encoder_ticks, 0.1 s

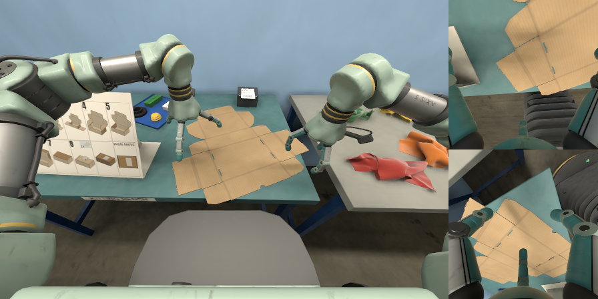R joints 92 56 -76 121 -129 128 79, 421 -269 125, 5 0 -100, -51 86 -2, 104, tips 0 -63 147, 50 29 147, -50 29 147. L joints 103 29 -91 99 -116 114 -34, 490 118 139, 0 0 -100, 40 -92 0, 142, tips 0 109 127, 95 -55 129, -95 -55 129. Torso joints 255. Base. Head 0 47. Camera 105 -1 490, 68 0 -74, 0 -100 0
3094,2682,1189,3423,580,3503,2951,104,0,-63,147,50,29,147,-50,29,147,3224,2381,1008,3180,733,3347,1662,142,0,109,127,95,-55,129,-95,-55,129,255,0,0,2048,2049,2584

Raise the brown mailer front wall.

3100,2656,1169,3454,588,3458,2821,86,0,-55,147,40,23,147,-40,23,147,3198,2356,1019,3150,709,3352,1814,142,0,109,127,96,-55,128,-96,-55,128,255,0,0,2048,2049,2584
